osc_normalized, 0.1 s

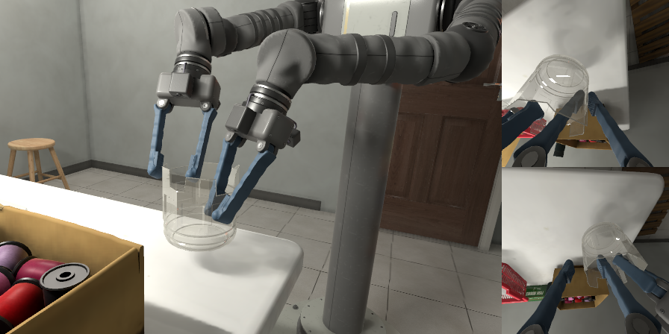R 763 -59 883, 42 21 -88, -44 90 0, 48. L 773 49 845, 45 -11 -88, 25 97 0, 5. Camera 1136 369 1052, -78 -57 -27, -60 80 5

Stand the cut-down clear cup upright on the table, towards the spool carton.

[-0.041, -0.055, 0.089, 0.000, 0.000, 0.000, 0.23, 0.009, 0.004, -0.048, 0.000, 0.002, 0.029, 0.96]
